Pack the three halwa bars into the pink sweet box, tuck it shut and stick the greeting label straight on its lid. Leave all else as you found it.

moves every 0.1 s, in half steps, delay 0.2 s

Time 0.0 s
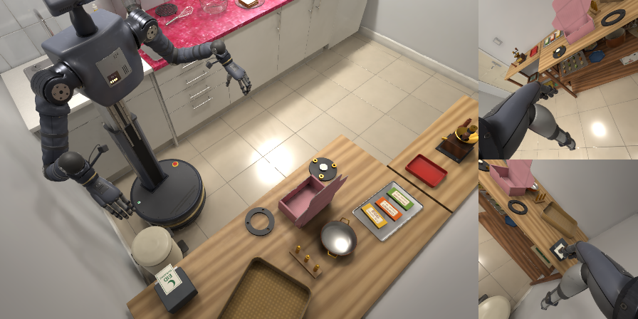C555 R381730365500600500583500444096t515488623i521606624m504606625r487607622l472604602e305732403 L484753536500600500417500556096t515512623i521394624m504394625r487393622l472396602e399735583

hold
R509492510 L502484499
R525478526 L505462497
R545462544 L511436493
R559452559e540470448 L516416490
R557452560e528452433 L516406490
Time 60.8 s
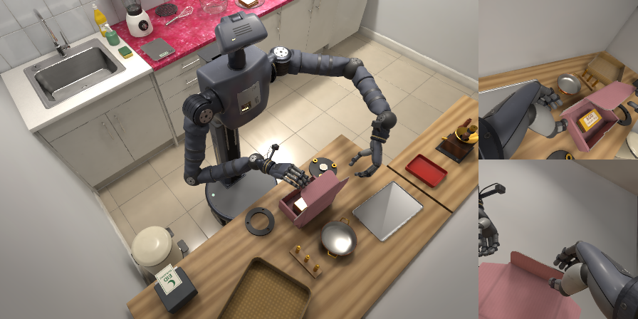C555 R550745391577538448525408469029t515525625i521569625m504568625r488566622l472570609e433781422 L606751408428568485463481591030t515476624i521431625m504431625r487430622l472428610e616713516

R468494471533486516500
R468494473533486516500
R468492471534486518500
R468494471534486518500
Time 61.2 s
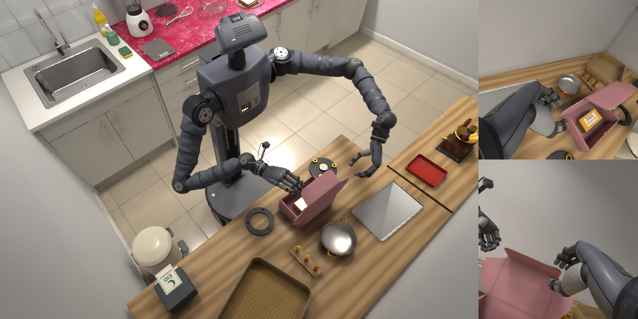C555 R543744385575557467539421452031t515524625i521570625m504569625r487570622l473572609e424770406 L606751408428568485463481591030t515476624i521431625m504431625r487430622l472428610e616713516

R469494469535488516500
R474496470535488516500
R475498469533486516500
R481500466533486516500
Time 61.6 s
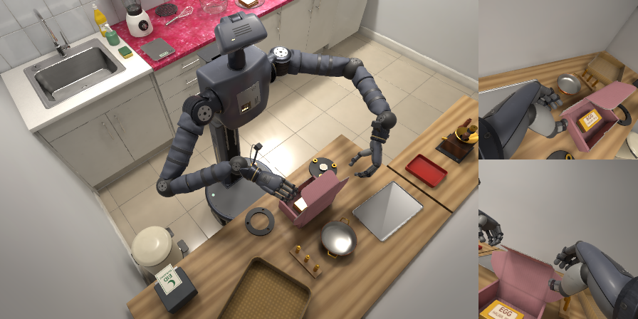C555 R536744380569572490553440439031t515524625i521570625m504569625r487570622l473572609e414752394 L606751408428568485463481591030t515476624i521431625m504431625r487430622l472428610e616713516

R486502462535486516500
R492506461535486516500
R497508457533488516500
R505512455533488516500
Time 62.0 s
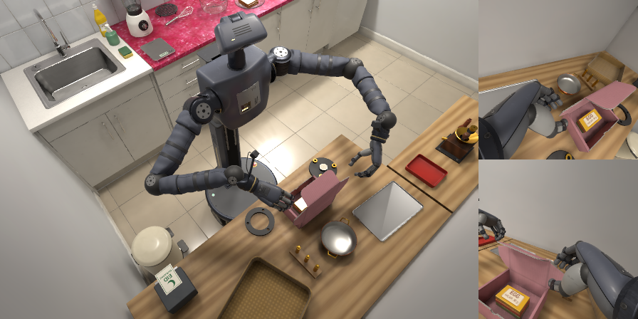C555 R532744372558579518566466433031t515524625i521570625m504569625r487570622l473572609e409733386 L606751408428568485463481591030t515476624i521431625m504431625r487430622l472428610e616713516

R513514453533486516500
R517516452535486516500
R517518452533486516500
R517518452533486516500
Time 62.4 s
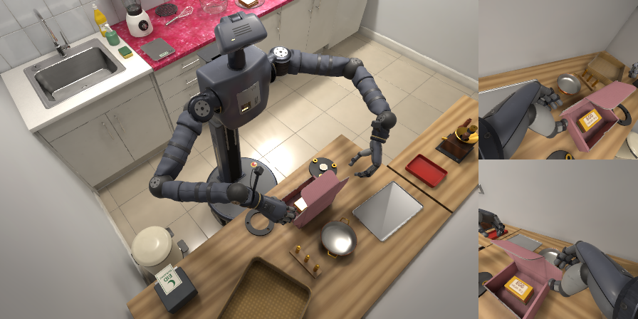C555 R534747363546578542575491435031t515524625i521570625m504569625r487570622l473572609e419733381 L606751408428568485463481591030t515476624i521431625m504431625r487430622l472428610e616713516

R517518454531488517500
R517516461526490514500
R512512468521492511500
R506506482
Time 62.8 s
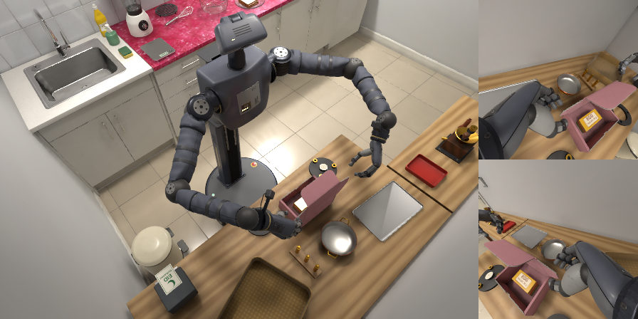C555 R536750355534572561581512442031t515524625i521570625m504569625r487570622l473572609e431734378 L606751408429568485463481591030t515476624i521431625m504431625r487430622l472428610e616713516

hold
R498500501500500500500
hold
hold
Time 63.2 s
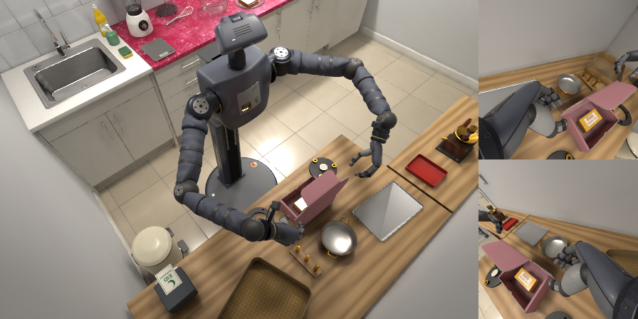C555 R537751352529568567582519445031t515524625i521570625m504569625r487570622l473572609e439734376 L606752408428568485463481591030t515476624i521431625m504431625r487430622l472428610e616713516

hold
hold
L499498502
hold
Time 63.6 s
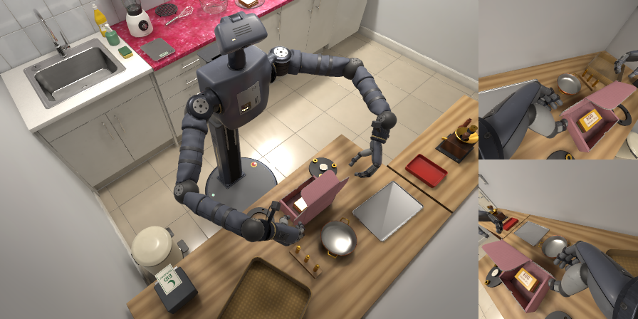C555 R537751352529568568582519446031t515524625i521570625m504569625r487570622l473572609e439734376 L606752408428568485463481591030t515476624i521431625m504431625r487430622l472428610e616713516

hold
hold
R504506507498502501500 L494506493499502498500
R506514515498502499500 L489514488498504499500
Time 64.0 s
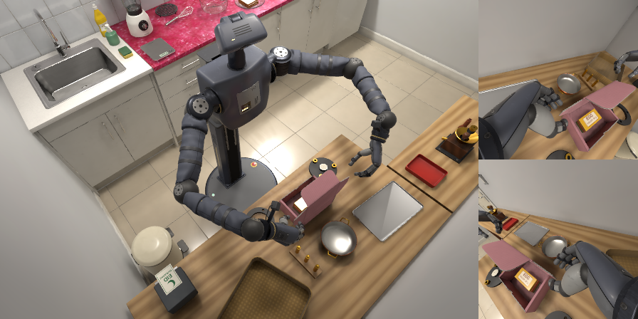C555 R537751352529568567582519446031t515524625i521570625m504569625r487570622l473572609e439734376 L606751408428568485463481591030t515476624i521431625m504431625r487430622l472428610e617713516

R509522520497504497500 L483520484496504499500
R514526521495504497500 L482522480495504497500
R515524519 L480522480497504497500
R517522516499502498500 L481524484
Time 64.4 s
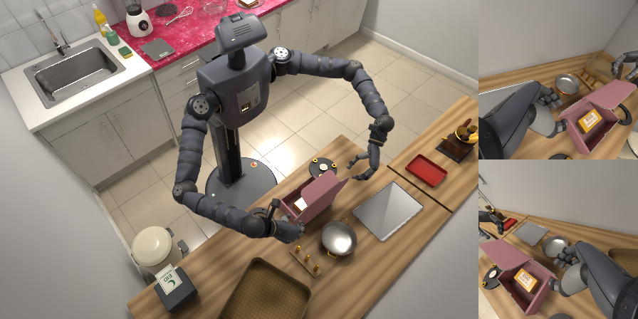C555 R539755355532569565581517443031t515524625i521570625m504569625r487570622l473572609e437736377 L603754405429569485465483592030t515476624i521431625m504431625r487430622l472428610e616715514

R516522514 L484522486
R516522512 L484520486
R513516511 L487518489
R510512508 L490514492
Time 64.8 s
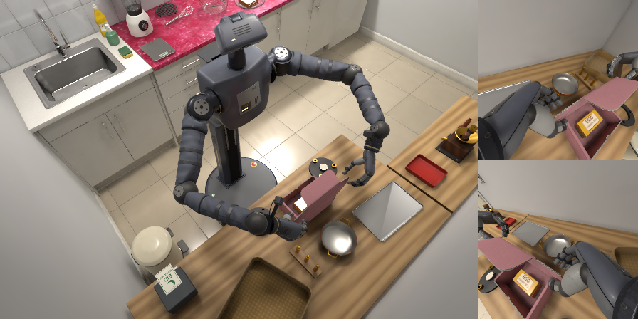C555 R543760358533569564580515442031t515524625i521570625m504569625r487570622l473572609e437739378 L600759402429569486466484593030t515476624i521431625m504431625r487430622l472428610e615717511

R507506504 L493508496
R502502501
hold
hold
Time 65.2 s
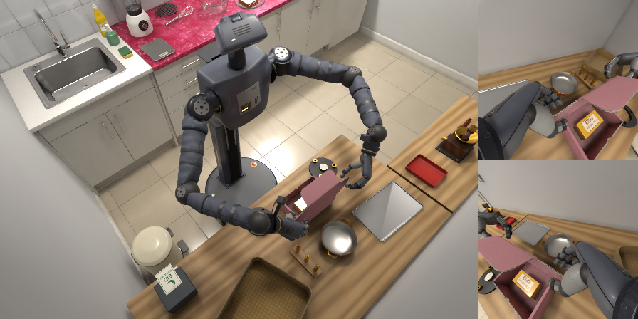C555 R545762360533569564580515442031t515524625i521570625m504569625r487570622l473572609e439740379 L598762400429569486466484593030t515476624i521431625m504431625r487430622l472428610e615719509

hold
Rt500506500i500497500m500496500r500495500l500496500 Lt500497500i500504500m500504500r500504500l501504500
Ri500496500r500494500l500495500 Lt500496500i500505500m500505500r500505500l501505500
Rt500506500i500496500m500495500r500494500l500495500 Li500505500m500505500r500505500l500505500
Rt500505500i500496500m500495500r500494500l500495500 Lt500497501i500505500m500505500r500505500l500505500
Rt500505500i500496500m500495500r500494500l500495500 Lt500497501i500505500m500505500r500505500l500505500
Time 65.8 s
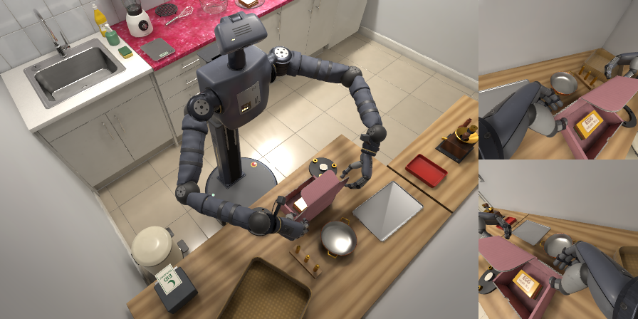C555 R544762360533569564580515442021t515529625i521566625m504565625r487564622l473567609e439740379 L598762400429569486466484593022t515472624i521435625m504435625r487435622l473432610e615719509

Rt500505500i500496500m500495500r500494499l500495500 Lt500496500i500505500m500505500r500505500l500506500
Rt500505500i500496500m500495500r500494499l500495500 Lt500494500i500506500m500505500r500505500l500506500
Rt500505500i500495500m500495500r500494500l500495500 Lt500494500i500506500m500505500r500505500l500506500
Rt500505500i500495500m500495500l500495500 Lt500495500i500506500m500505500r500505500l500506500
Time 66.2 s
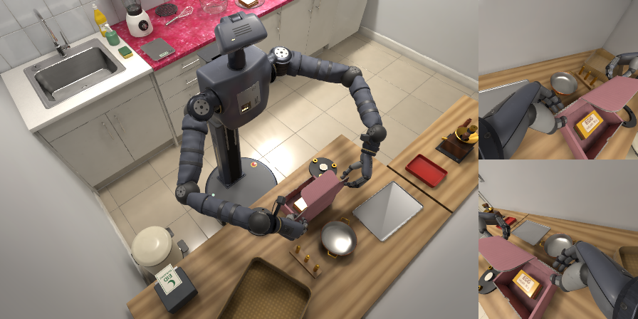C555 R544762360533569564580515442009t515535625i521561625m504559625r487557621l473561609e439740379 L598762400429569486466484593011t515468625i521442626m504442625r487441622l472440610e615719509

Rt500506500i500495500m500495500r500496500l500495500 Lt500494500i500506500m500505500r500506500l500506500
Rt500501499i500495500m500495500l500495500 Lt499495500i500501500m500505500
R499502502500506500500i500495500m500500499 L499502502500494500500t500497499i500504499m500501500r500506500l500505499
R497504505500514500500t500507498i499498499m500499499r500497500l500497500 L497504505500488500500t501490496i499507497m500501498r500505500
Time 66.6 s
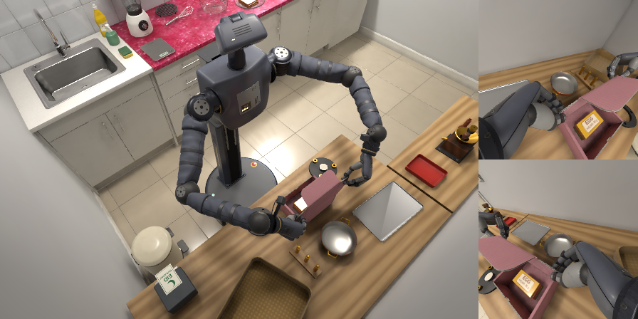C555 R544762360533569564580515442002t515539625i521556626m504554626r487552622l472555609e439740379 L598762400429569486466484593002t515463625i521446627m504447626r487447622l472446610e615719509

R492504508500522500500t501515496i499497498m500498499 L492504510500478500500t501483493i499509496m500503497
R490502511500528500500t501521493i499495497m500495498r501497499 L491502513500470500500t501480492i499508496r501503498e509472535
R489502515500534500500t501521492i500494497r501495498e454490506 L489504515501466502500t501481493r501503498e509460533
R489504515502538499500i500493497m501494497 L487504514501464502500t501482493r501504498e507458525
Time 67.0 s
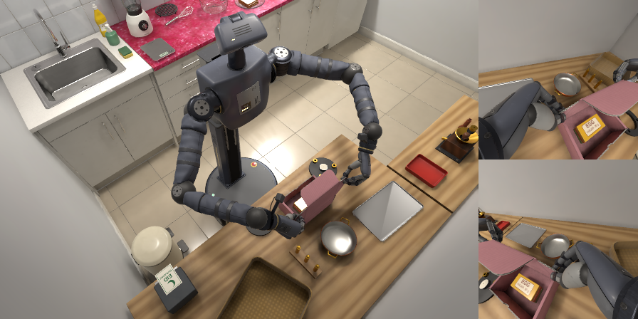C555 R544762361540569560573515433000t516539625i521554625m504554625r487551623l472552609e435740379 L597762401432569477455485588000t516463625i521449626m504449624r487451622l472450609e616717512

R492504517502538499500t501519493 L485504514501462502500r501503499e504476524
R494504518502538499500r501494497 L483504513499462502500e502500524
R494502518502540499500i499494498 L482504511499462502500
R497502519504540499500 L482504509501462502500
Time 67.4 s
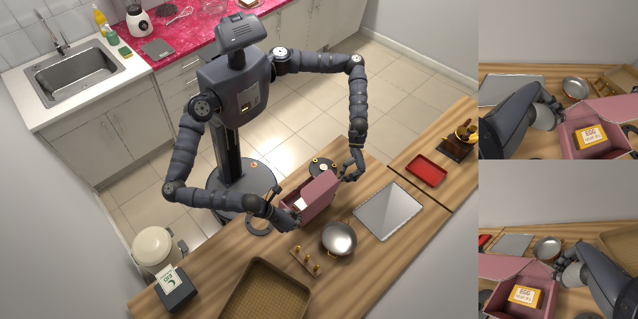C555 R542762363555569547553515416000t516540625i521554625m504553625r487552623l472551609e426739381 L595762403440569459433485573000t515463624i521450626m504449624r487451622l472450609e617710519

R499504519504540499500 L481504505501460502500
R501504518502540499500 L478504504499458502500
R503504520502540499500 L478502502498460501500
R503504520502540499500 L479502499498460501500e494524470
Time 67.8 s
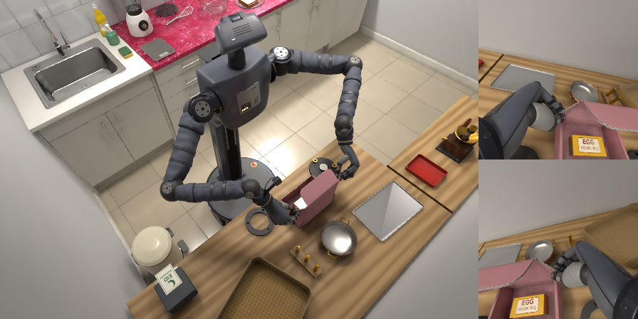C555 R542762366567568530527515405000t515540625i521554625m504553625r487551622l472551609e423741383 L593762405453568443416484551000t515463624i521449626m504449624r488451622l472450609e617714522

R505504517504540499500 L479502497499460502500
R506502517503540497500 L477502498499460502500
R507502519501540498500 L477502498501462502500
R509504518502542499500 L476504496501462502500
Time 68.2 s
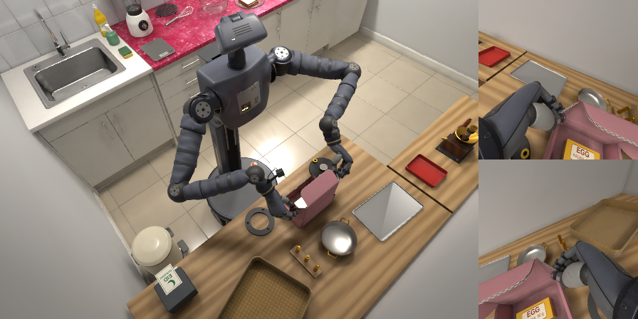C555 R542762369573567510499516401000t516540625i521554625m504553625r487551622l472551609e428748385 L590762405471567431404484525000t515463624i521449626m504449624r488451622l472450609e616720517

R511504518502540499500e571532510 L478502493501460502500
R511504518502540499500e571526510 L477502491499460502500e470542433
R512504515504540499500 L479502489499460502500e461562438
R512504515504538499500 L479504491501462502500e457558439
